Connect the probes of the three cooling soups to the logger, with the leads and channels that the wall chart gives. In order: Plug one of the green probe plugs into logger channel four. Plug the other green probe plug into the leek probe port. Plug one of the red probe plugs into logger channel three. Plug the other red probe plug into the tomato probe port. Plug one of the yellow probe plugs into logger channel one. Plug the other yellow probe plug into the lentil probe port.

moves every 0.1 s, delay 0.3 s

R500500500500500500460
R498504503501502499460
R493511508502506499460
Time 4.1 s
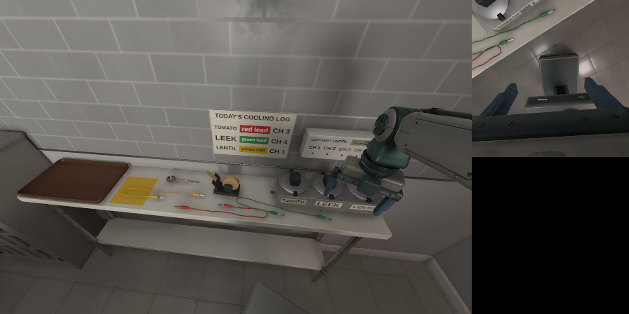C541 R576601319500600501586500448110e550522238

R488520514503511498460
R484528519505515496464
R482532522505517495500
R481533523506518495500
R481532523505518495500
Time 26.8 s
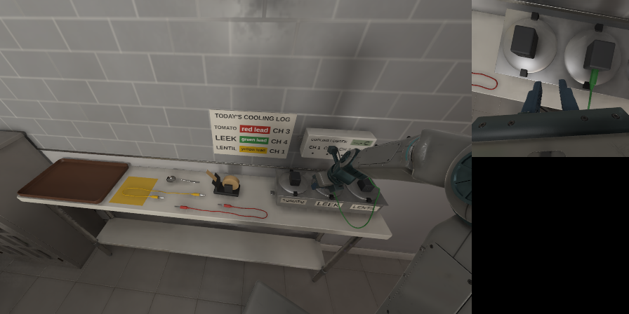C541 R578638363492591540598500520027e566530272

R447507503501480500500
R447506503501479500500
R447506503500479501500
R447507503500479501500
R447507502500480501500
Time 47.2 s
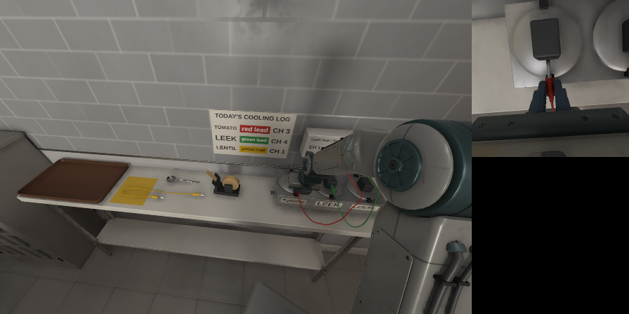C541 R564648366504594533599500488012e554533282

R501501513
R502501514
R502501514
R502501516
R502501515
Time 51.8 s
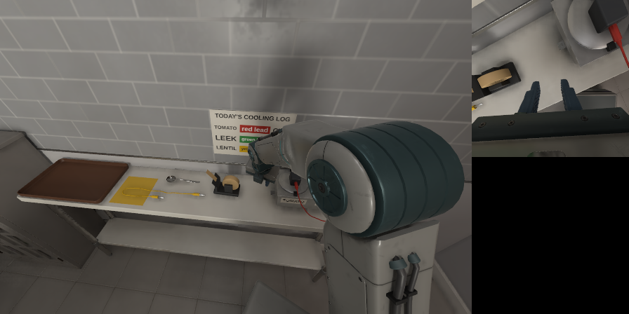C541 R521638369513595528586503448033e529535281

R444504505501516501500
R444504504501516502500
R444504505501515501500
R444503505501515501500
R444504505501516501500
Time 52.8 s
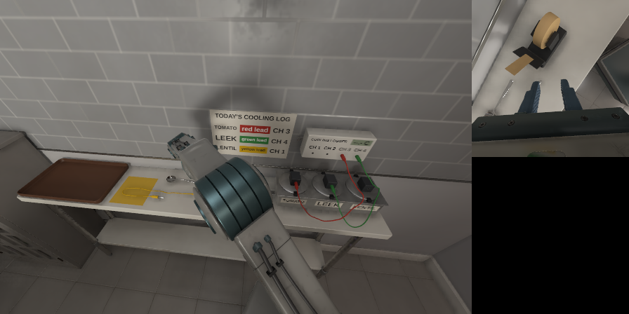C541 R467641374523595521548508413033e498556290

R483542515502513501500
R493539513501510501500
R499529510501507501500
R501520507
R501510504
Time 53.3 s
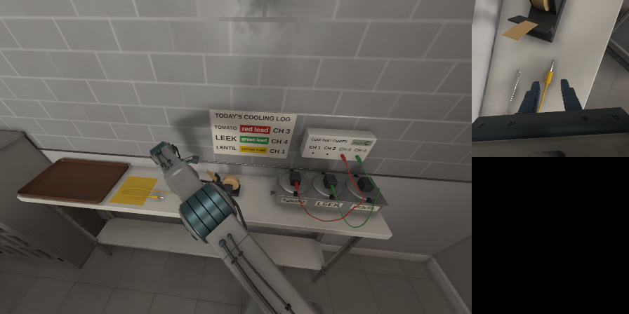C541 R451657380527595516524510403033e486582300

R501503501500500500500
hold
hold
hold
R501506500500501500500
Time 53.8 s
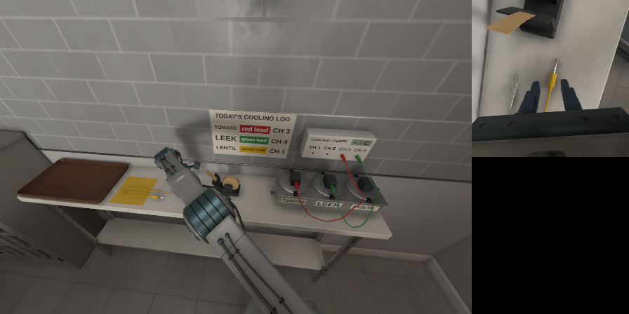C541 R451665383527595515519510402033e485591304

R502513500500502500500
R503520501
R503522501500501500500
R502520501
R501516501
R500511501
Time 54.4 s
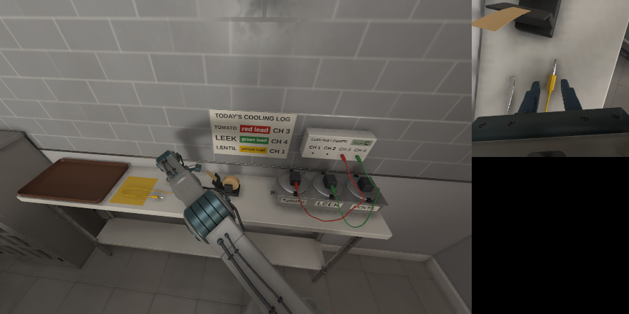C541 R451670383527595514517510402033e485594305

R500507501
hold
R500501500
R500500499500500501466
hold
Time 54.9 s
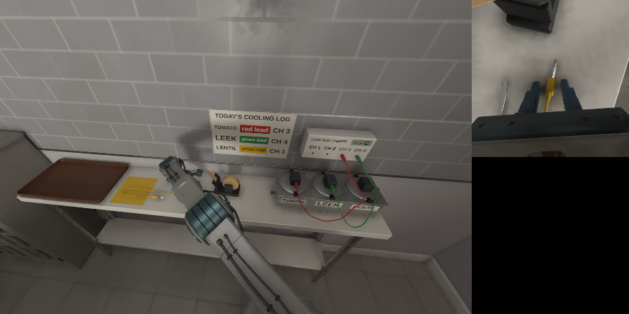C541 R452677384527595514516510402033e484598306

hold
hold
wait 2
R500488495499498499500
R499475489498496499500
R497460482496493499500
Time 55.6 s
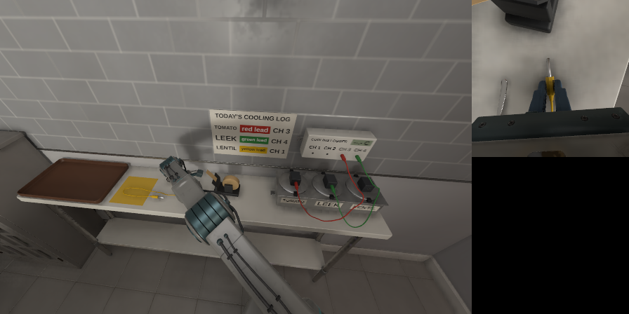C541 R452677384527595514516510402012e484597306

R498452479495491499500
R499447480495491499500
R500444482495492498500
R500444487496494498500
R501443491498495499500
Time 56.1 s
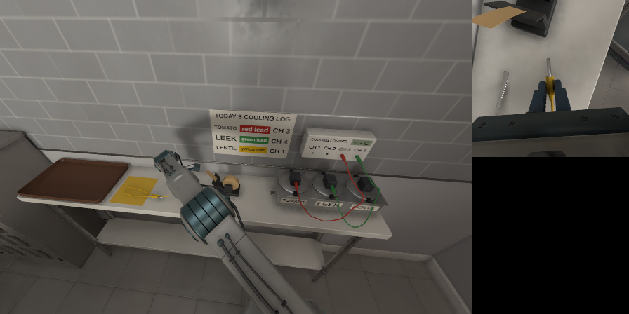C541 R451663378527596513525506403012e485585301

R504443495499496500500
R507442497500497500500
R513445499500498500500
R519447498500498500500
R527450497499498499500
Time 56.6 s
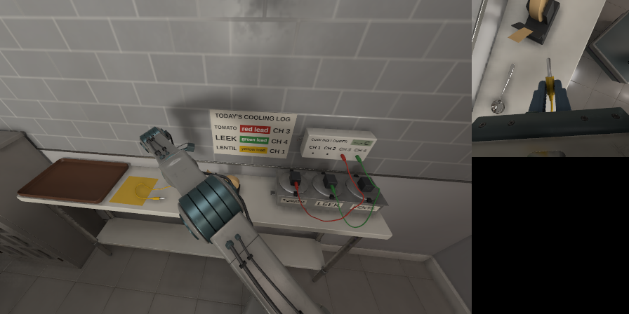C541 R451635371527596511536501407012e489571296

R533453497499498499500
R538457498
R542459498500499500500
R545462497
R547465497500499500500
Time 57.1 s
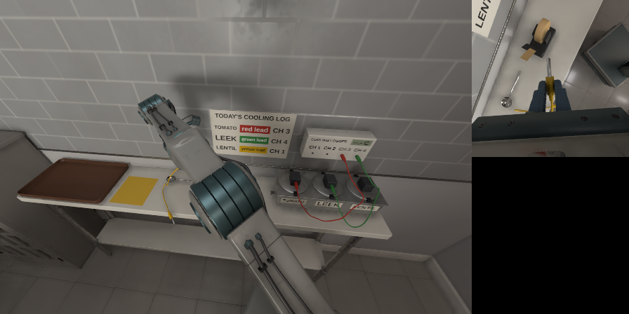C541 R462609370527596511539500408012e497558292

R549468498500499500500
R550471499500498500500
R551475500500496500500
R553479500500494500500
R555485502500492500500
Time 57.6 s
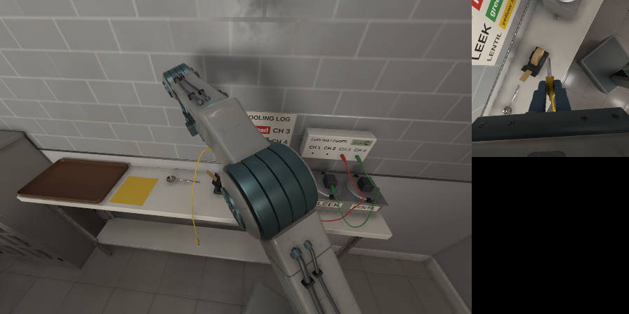C541 R484591369526596512541500409012e510544285

R557491503500491500500
R557498506500488500500
R556504507500486500500
R555511508500484500500
R553516509500483500500
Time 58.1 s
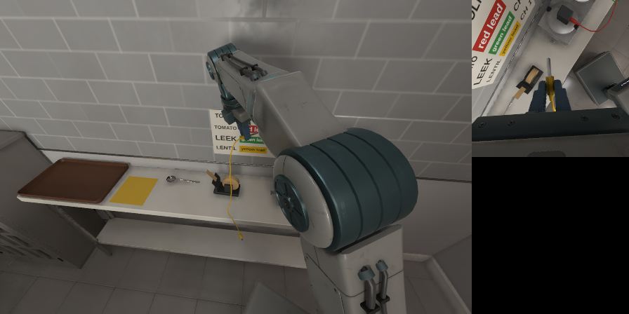C541 R511582369524596515551501414012e525534278

R552521509500482500500
R550525509500481500500
R549527509500480500500
R547529508500480500500
R546532507500481500500
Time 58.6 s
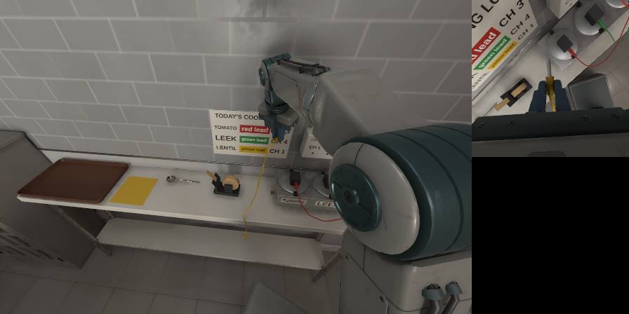C541 R539588373519596521573501431012e537530274

R545535506500481500500
R543537506500480500500
R540537505500481500500
R535535503500483500500e514507515
R528531502500485500500
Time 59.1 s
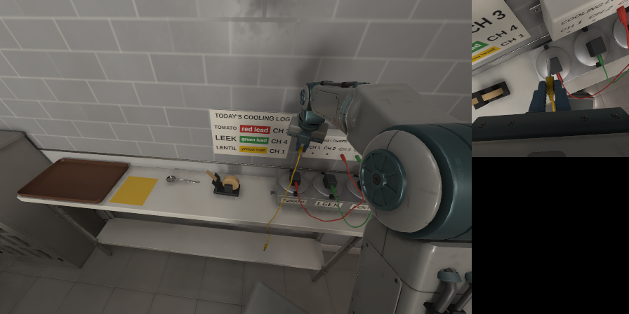C541 R562603377511596526592501460012e545530277

R520523501500489499500
R514516501500493499500
R507508500500496500500
hold
hold
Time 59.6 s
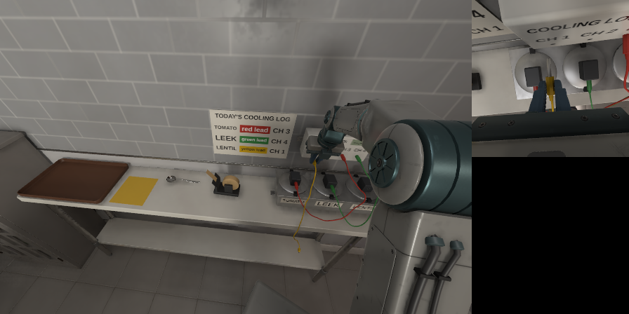C541 R578620379504596528599500487012e553534284

hold
hold
hold
hold
hold
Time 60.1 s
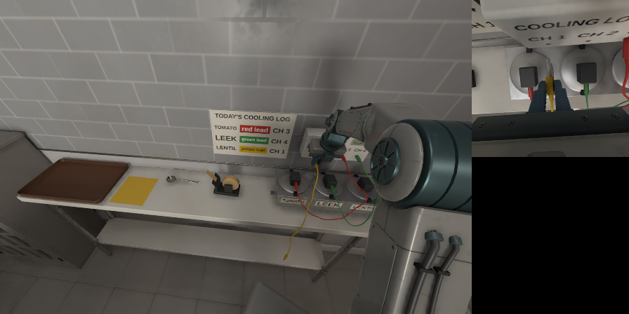C541 R580622379503596528600500490012e554534285

hold
hold
hold
hold
hold
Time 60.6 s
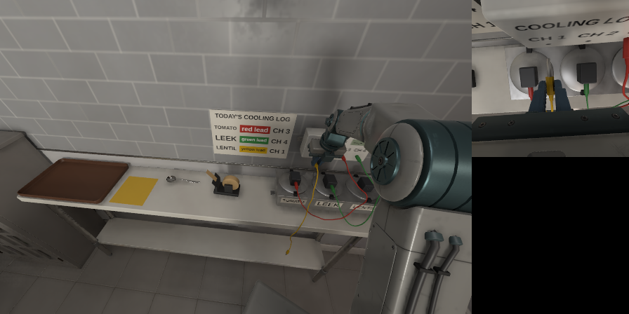C541 R580622379503596528600500490012e554534285

hold
hold
hold
hold
hold
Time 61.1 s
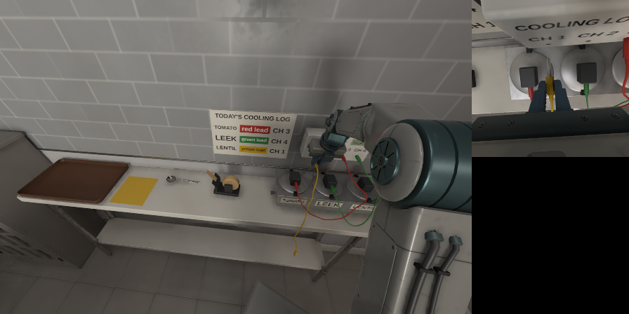C541 R580622379503596528600500490012e554534285

hold
R502499504
R503499509
R503499511
R502500510
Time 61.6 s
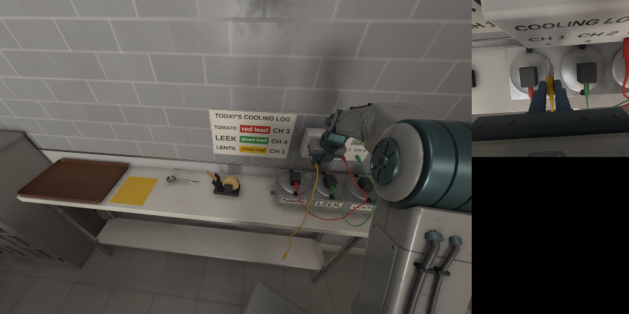C541 R580622379503596528600500490012e554535285

R501499508
R501500508
R501500509
R501500511
R501500513
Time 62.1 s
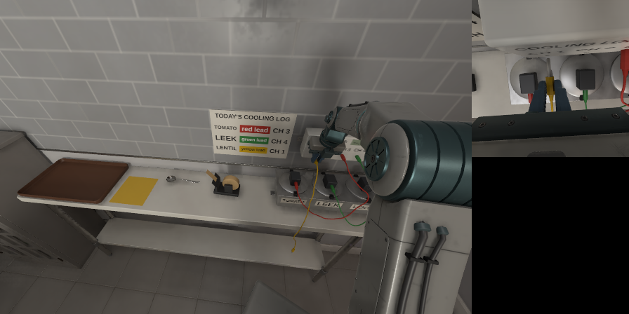C541 R581621384503596528600500490012e555537288

R501501513
R501501513
R502500513
R502501515
R502501517
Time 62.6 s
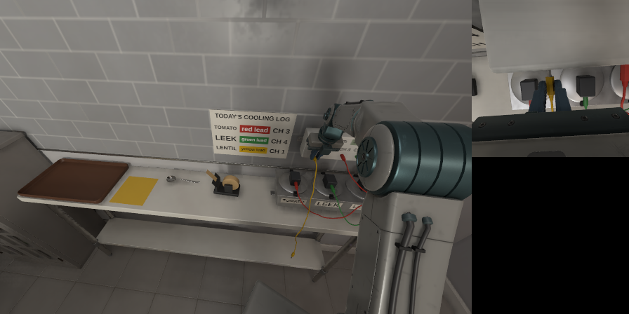C541 R582621389503596528599500490012e555539293

R502500513
R501500510
hold
R501500509
R501500506
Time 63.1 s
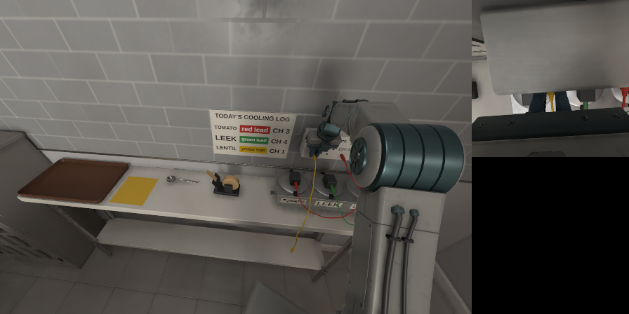C541 R582621392502596527599500490012e556542297

R500500503
R500500501
R500500501
R500500500
R500500501501500500500
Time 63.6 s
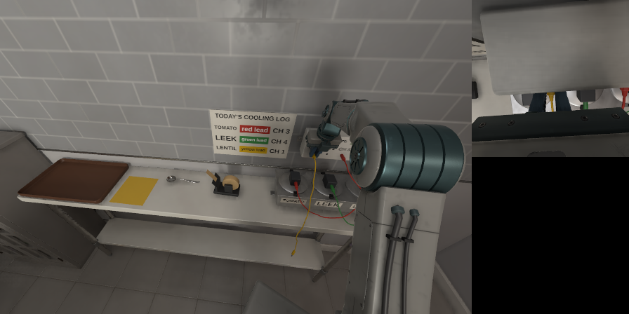C541 R582621392503596527599500490012e556542296

hold
hold
hold
hold
hold
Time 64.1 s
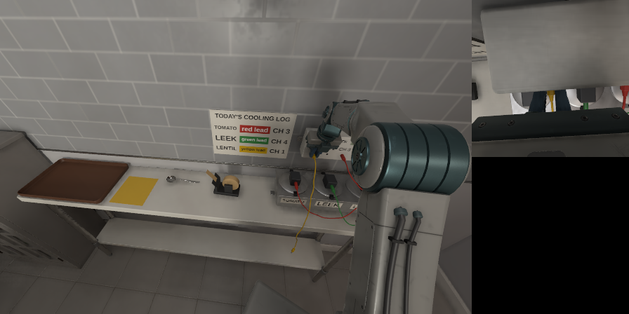C541 R582621392503596528599500490012e556541295

hold
hold
hold
hold
hold
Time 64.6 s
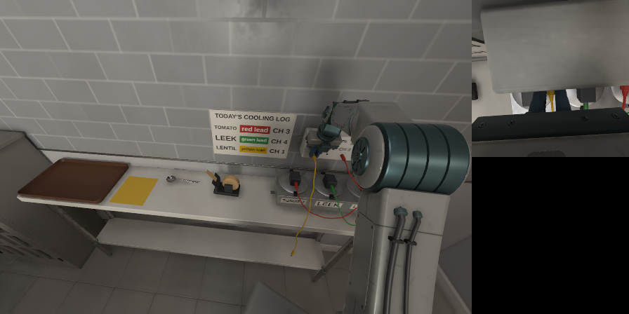C541 R582621392503596528599500490012e556541295

hold
hold
hold
hold
hold
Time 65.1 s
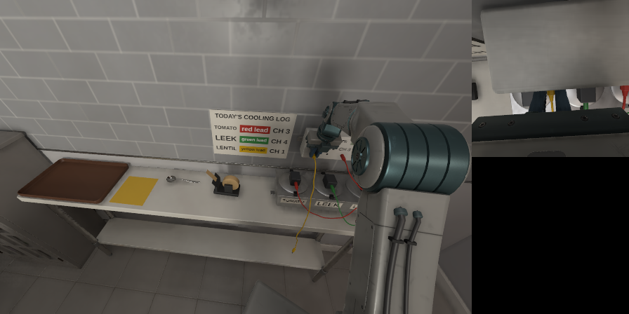C541 R582621392503596528599500490012e556541295

hold
hold
hold
hold
hold
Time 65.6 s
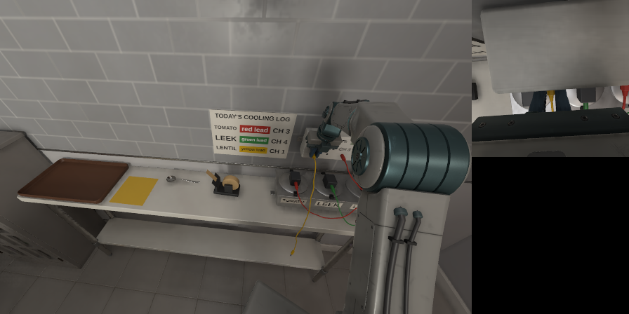C541 R582621392503596528599500490012e556541295

hold
hold
hold
hold
hold
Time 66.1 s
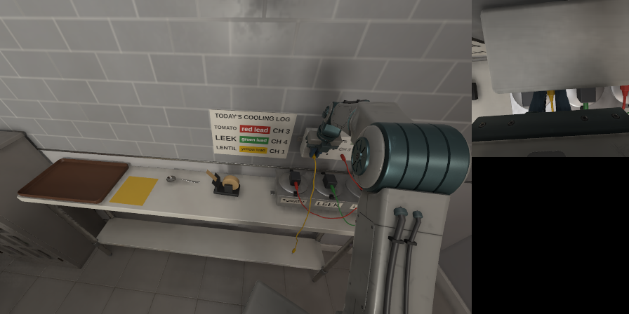C541 R582621392503596528599500490012e556541295

hold
hold
hold
R500500500501500500514
hold
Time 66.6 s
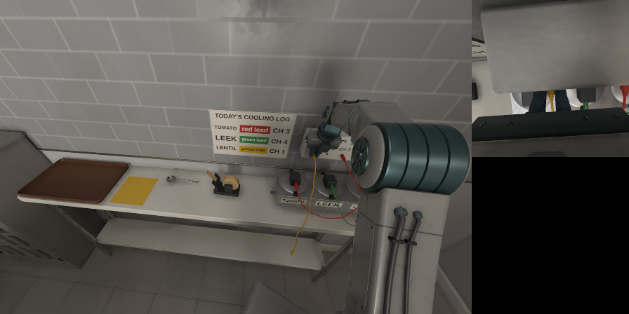C541 R582621392503596528599500490012e556541295

R500500500500500500500
hold
hold
hold
hold
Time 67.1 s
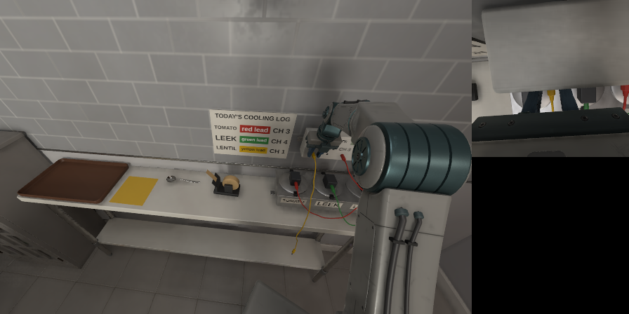C541 R582621392503596529599500490026e556541295

R500491491
R499483479500501500500
R498478463498505500500
R498482453496509501500
R498493452494514501500
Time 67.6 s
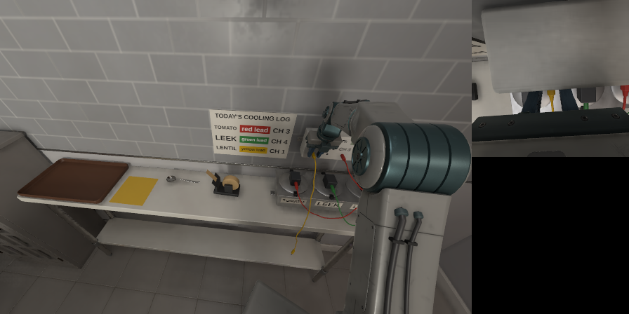C541 R582621391503596528599500490026e556540293

R500504453492517502511
R499512456491519502500
R500513457492519503500
R499513457492519503500
R499512457492518504500
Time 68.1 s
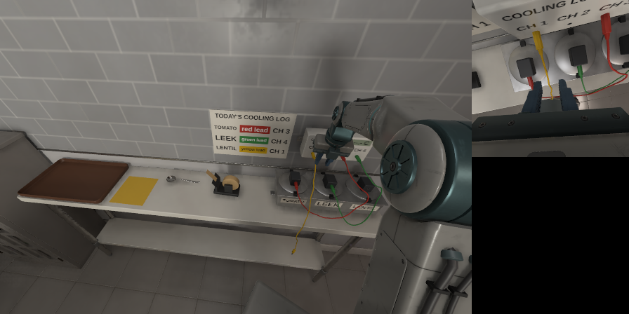C541 R581615370506598521596500472035e552531279

R498514459493518504500
R498515460493518505500
R499516462493518505500
R499518465493518506500
R499521469493518507500
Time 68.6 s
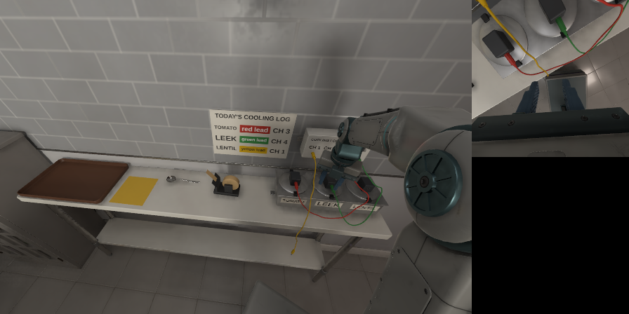C541 R580622348504600507582500443037e551528269

R498524471493518508500
R499526474493518508500
R499528476494517509500
R498529480495517509500
R498532483495517510500
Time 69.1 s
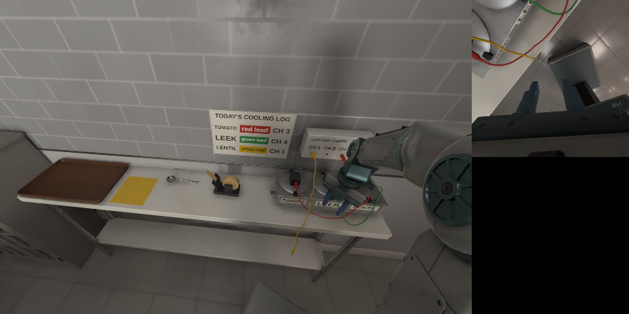C541 R580632332493600495560500420037e553527267

R499534486496517510500
R499536488496516511500e513514530
R499537491497516512500e516518533
R498539493497516512500
R500541496498516512500
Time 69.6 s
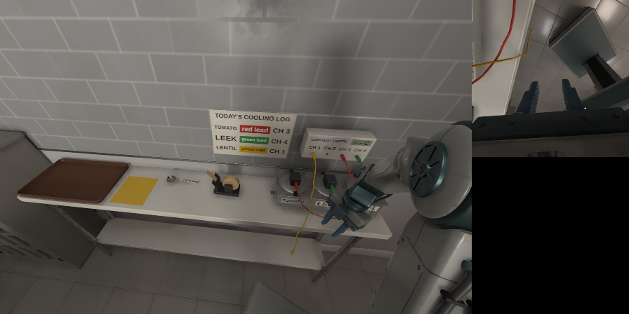C541 R579647322474596491534500406037e557530276

R500542497499516512500
R499542498499516512500
R499542498500515513500
R499541499501515513500
R500541500502516512500
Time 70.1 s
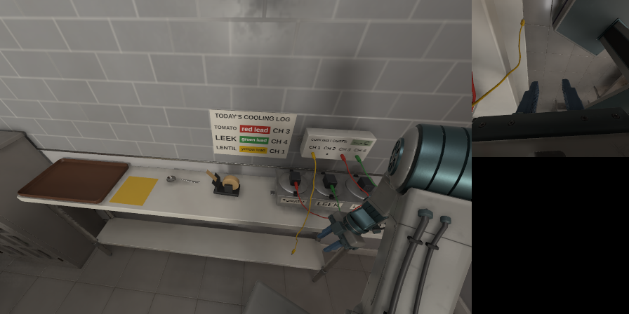C541 R578667319453588497507500400037e569542292

R500541500502516512500
R501542501503516512500
R501543503504516512500e545552508
R501544506504516512500
R501546510505516512500
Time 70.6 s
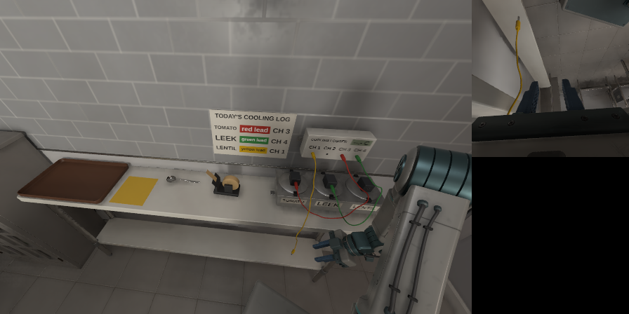C541 R578688319436576513480500402037e590561303

R502548513506516512500
R503550517506515511500
R503550520506515510500
R503545521506513509500
R503538519506511507500
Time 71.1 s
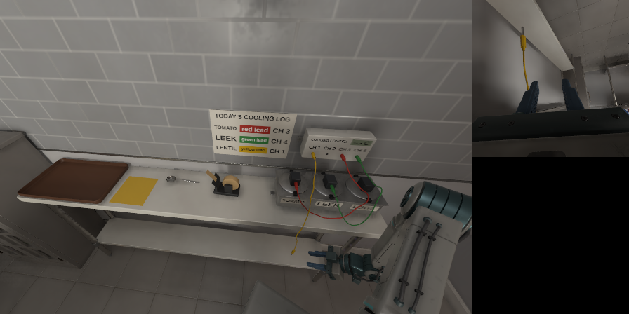C541 R579712323428559537454500411037e612590304

R503528515504508505500
R502519510503506503500e502527497
R501509505e500514499
hold
hold
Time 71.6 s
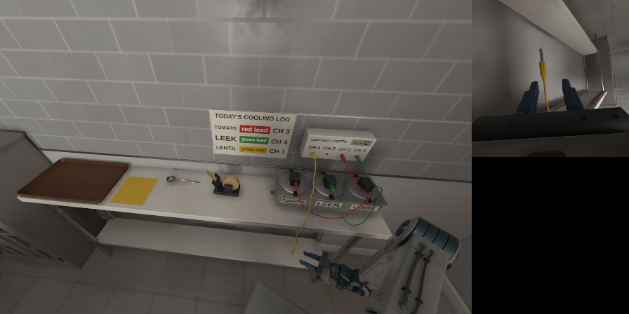C541 R580732332430544557437500422037e622619299

hold
R500500500
R499501502
R497504505501500500500
R493506509503500500493
R490509512503500500500
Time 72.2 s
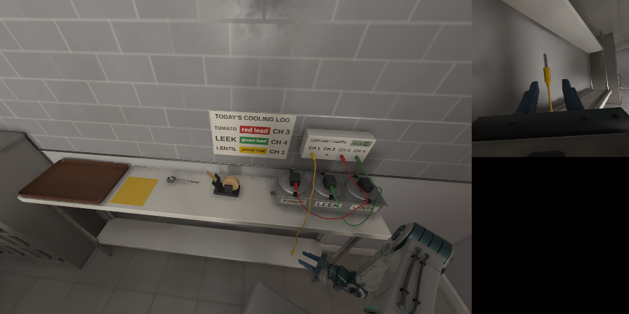C541 R581736334431542559435500424037e622624299

R489509513503500499500
R490508512
R491506510
R492505508
R493504506
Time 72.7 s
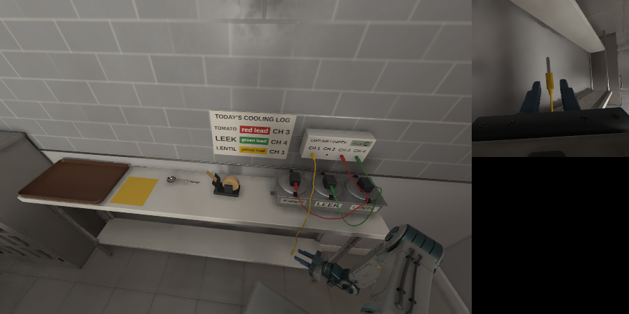C541 R577739339431540561435504424030e621628300

R495502504
R497501502
hold
hold
R500500500500500500469
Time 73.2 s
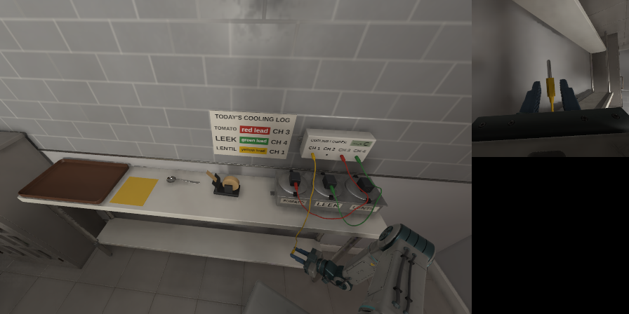C541 R574741342432540561435504424030e619631302

hold
hold
hold
hold
hold
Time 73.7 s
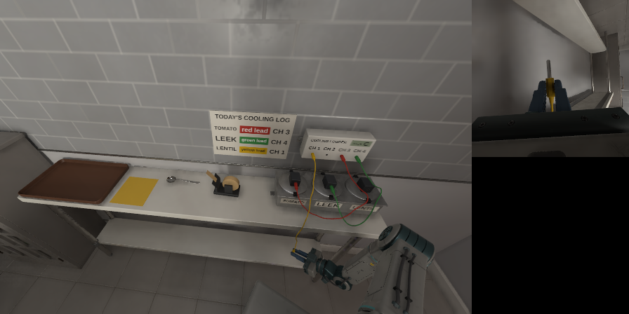C541 R573741342432540561435504424012e619631302

R501492490499497499500
R502482480497494498500
R504471468495490497500
R504465460494487495500
R506460460494484494500e489445509
R509458464494483493500e482444511
R513459472494482492500
